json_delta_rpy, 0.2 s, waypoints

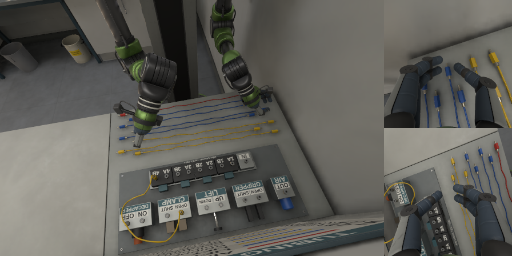R 522 -174 188, -3 -43 -90, -97 21 -7, 21, tips 0 -20 146, 12 18 146, -12 19 147. L 404 343 60, -1 74 -67, 92 -26 -30, 21, tips 0 20 145, 12 -18 146, -12 -19 146. Base. Camera 813 -20 707, -48 4 -87, 17 98 -5

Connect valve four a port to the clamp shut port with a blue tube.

{"right": {"position": {"x": -95.9, "y": -44.2, "z": -33.5}, "rotation": {"roll": -13.6, "pitch": 21.0, "yaw": 22.3}, "grip": 0.18, "thumb": {"thumb_x": 0.0, "thumb_y": -0.6, "thumb_z": -0.1}, "index": {"index_x": 0.0, "index_y": 0.3, "index_z": 0.1}, "middle": {"middle_x": 0.0, "middle_y": 0.4, "middle_z": 0.3}}, "left": {"position": {"x": -0.2, "y": 0.2, "z": -0.1}, "grip": 0.16, "thumb": {"thumb_x": 0.0, "thumb_y": 0.2, "thumb_z": 0.1}, "index": {"index_x": 0.0, "index_y": 0.1, "index_z": 0.0}, "middle": {"middle_x": 0.0, "middle_y": -0.1, "middle_z": 0.0}}, "base": {"forward": 0.8, "left": 0.5, "turn_left": 0.0}}
